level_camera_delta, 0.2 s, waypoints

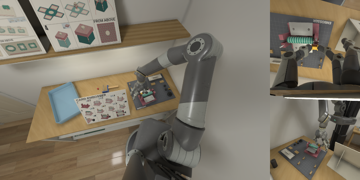R 62 826 433, 6 100 -6, -92 4 -38, 17, tips 0 -22 175, 30 94 176, 0 18 177, -30 94 176. Base. Head 20 61. Camera 977, 0 87 49, 100 0 0

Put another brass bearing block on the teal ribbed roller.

R498508491500498500485t500512495i500500500m500483493r500500500 B500500500
